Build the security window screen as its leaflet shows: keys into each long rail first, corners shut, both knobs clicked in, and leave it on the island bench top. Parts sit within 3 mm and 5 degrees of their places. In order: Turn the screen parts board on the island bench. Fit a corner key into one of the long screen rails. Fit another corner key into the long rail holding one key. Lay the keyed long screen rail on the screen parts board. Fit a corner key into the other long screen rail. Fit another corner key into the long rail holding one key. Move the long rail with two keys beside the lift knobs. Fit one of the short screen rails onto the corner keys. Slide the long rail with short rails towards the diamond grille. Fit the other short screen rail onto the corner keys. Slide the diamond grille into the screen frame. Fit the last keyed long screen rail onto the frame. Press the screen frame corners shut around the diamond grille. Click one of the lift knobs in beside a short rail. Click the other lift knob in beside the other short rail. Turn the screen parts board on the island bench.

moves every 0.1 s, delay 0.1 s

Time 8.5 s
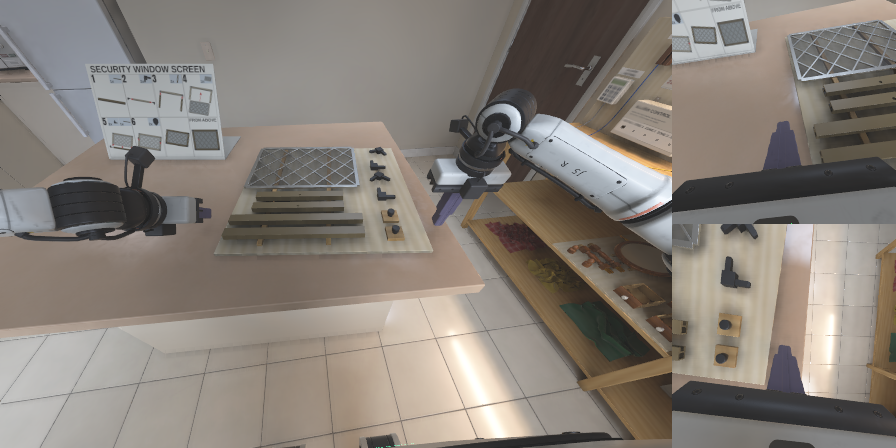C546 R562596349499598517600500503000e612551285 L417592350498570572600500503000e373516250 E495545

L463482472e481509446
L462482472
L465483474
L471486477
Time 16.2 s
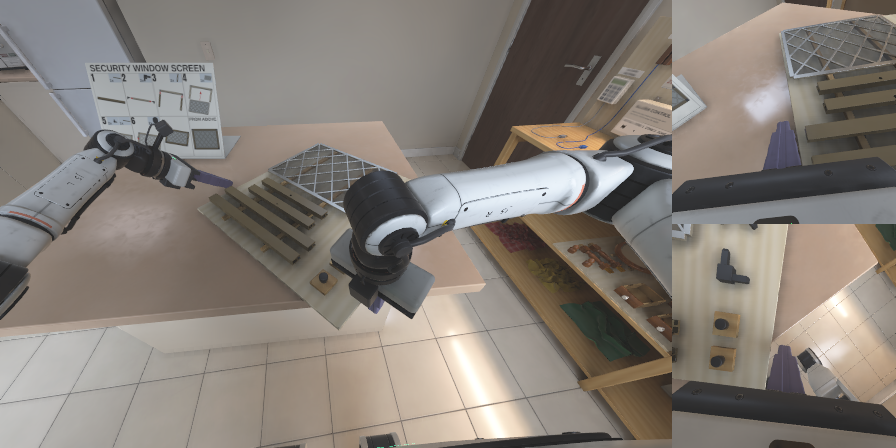C546 R518600296511598514578500437000e584535303 L418598390546569556577500437000e395555277 E495545

R501474502500499500500e502473498 L500481500
R507468512502495500500e511467494 L501472496500498500500
R513469523505491501500e521478490 L503470492500495500500
R517480532506487501500 L507478485500490500500
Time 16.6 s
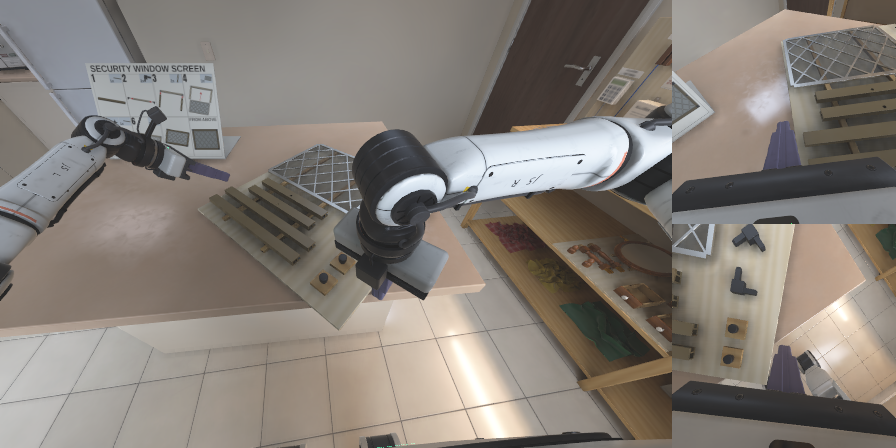C546 R520590300510598516581502441000e586527302 L418590389544569557579500439000e393553276 E495545

R519494536507485500500 L511488478500485500500
R520499540508484500500 L513495473500482500500
R522500544508482501500 L515498469499481499500
R524500546509481501500 L517500466499480499500
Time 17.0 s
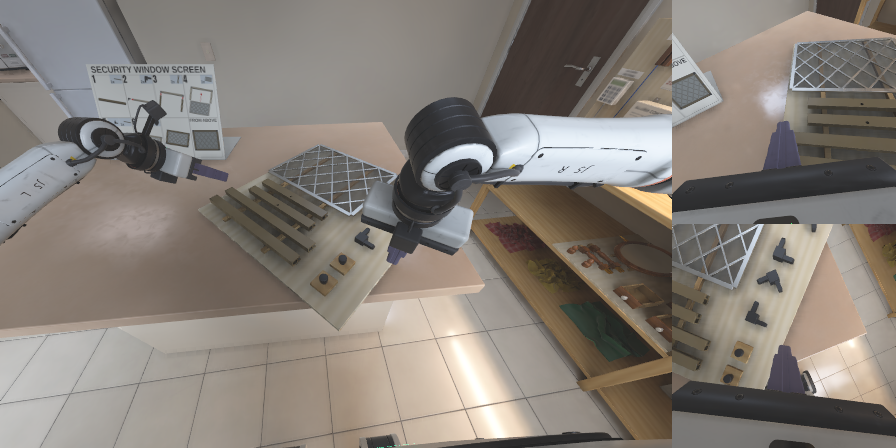C546 R528587317504596528592508462000e599527296 L423585379529569566591501459000e382553265 E495545

R524500547510480501500 L518501466499479499500
R523499547510480501500 L517500466500478499500
R523499547509481501500 L516501465499478500500
R523499547510481501500 L515501465499478500500
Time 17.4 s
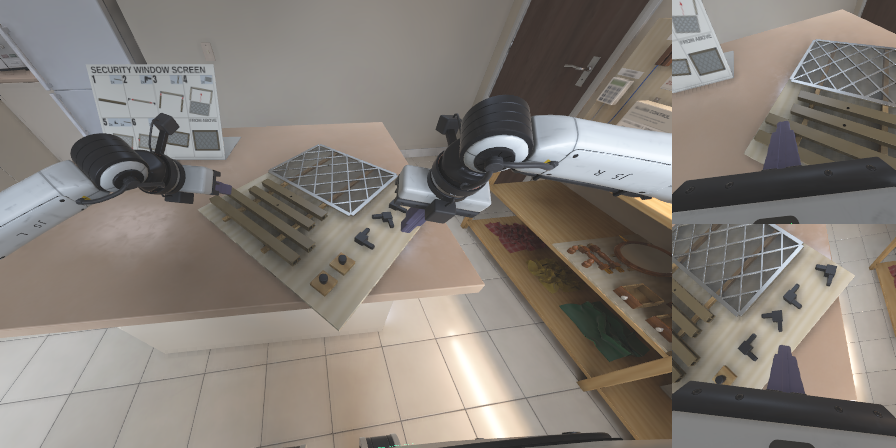C546 R538587337492591540599513492000e613531286 L430585363507569572600500490000e377553259 E495545

R523499546510480501500 L516500466499478499500
R523499546510480501500 L516500465499477499500
R522499546510480501500 L515501464499477500500e525505527
R522499545510480501500 L515501463499478500500e527498529
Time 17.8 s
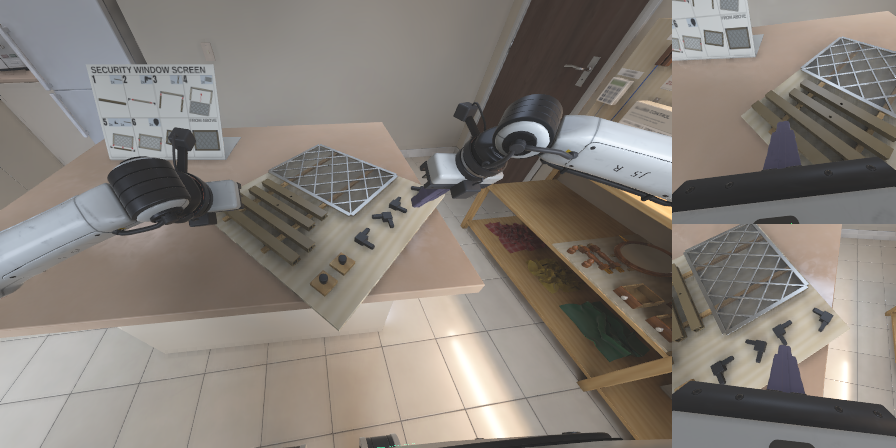C546 R549586358478585548596513523000e621535278 L437585348484569570597499524000e383557265 E495545

R522498545509481502500 L516500463499478500500e531491532
R520498542509482502500 L516500465499479500500e532472534
R517499537508484501500 L515501469498481501500e528446533
R515499533508485501500e494505506 L511500472498483501500e528435527
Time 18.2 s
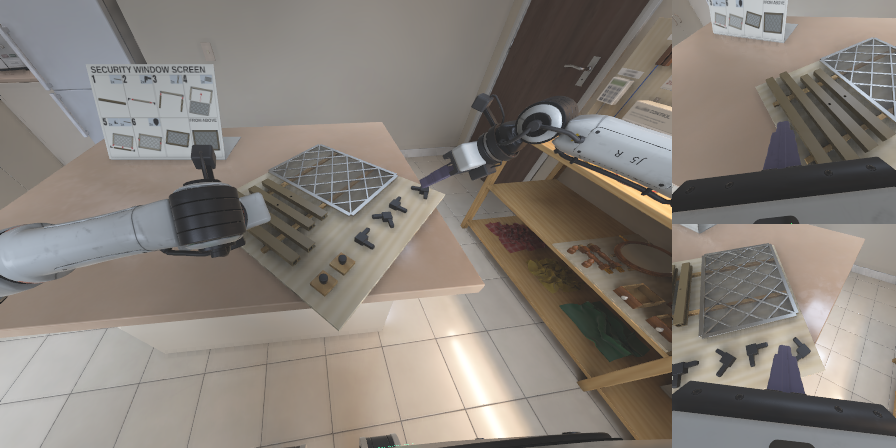C546 R558586376462578549586510551000e621538277 L444585332463569562585498552000e394552277 E495545

R516499534508485501500e486507515 L509501472498483500500e534442520
R519498537508484500500 L510503470498482500500e538454517
R517504535507485500500 L510507473499484500500e536467513
R515512530507487500500 L507514481499489500500e528486509
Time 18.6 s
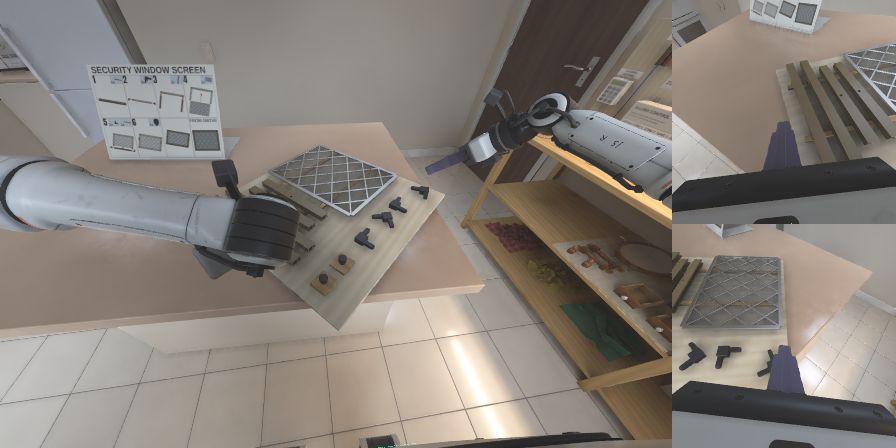C546 R566586392450572547571504570000e615541285 L449586320449569551569499572000e408528287 E495545

R510518521506491500500 L504518489499493500500e519495506
R505521510503496500500 L502518495e513494503
R502519503 L501513499e508494501
R501509501 L500506500e503496500
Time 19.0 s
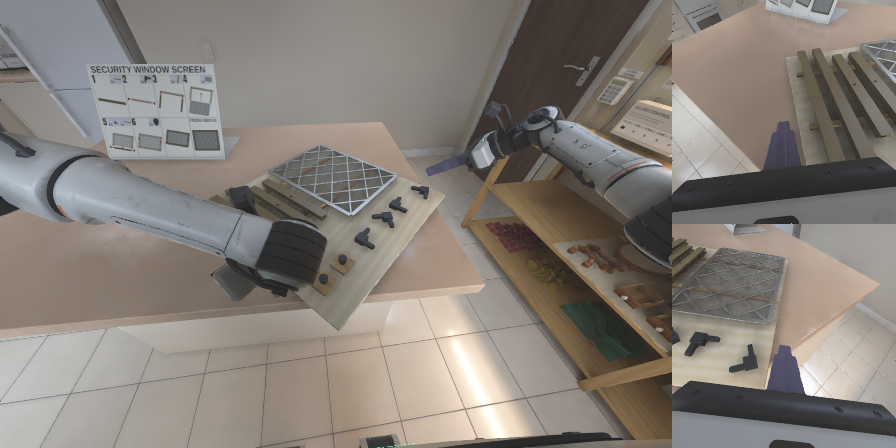C546 R570593399443569545563501578000e603545293 L451594316444569546563499578000e417523290 E495545

R500502501 L500502500e500499500
Le500500500
hold
hold
R499508498 L501508501e505499501
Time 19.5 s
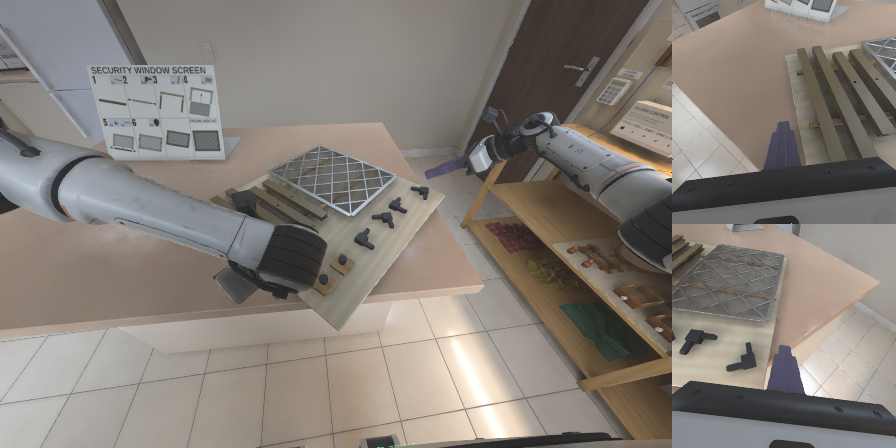C546 R570595399444569545563500578000e603546294 L451595316444569546563499578000e418522291 E495545

R497515496 L503515504e509501502
R494514492 L508513509
R491508488 L511507513
R490503487 L511503512
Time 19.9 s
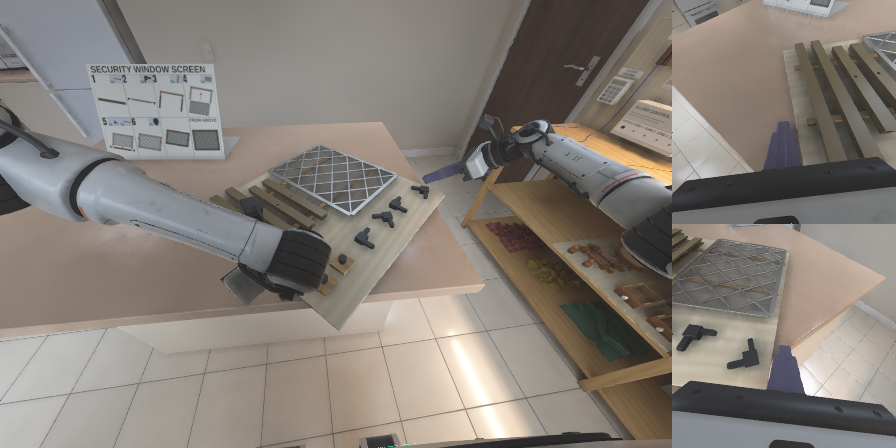C546 R568599397444569545563500578000e605549292 L452599318444569546563499578000e421522291 E495545

R491501488 L509501510
R488502485499500501500 L507501511500502499500
R486502482498500502500 L505502512501505498500
R485502478497500502500 L502502513502507496500
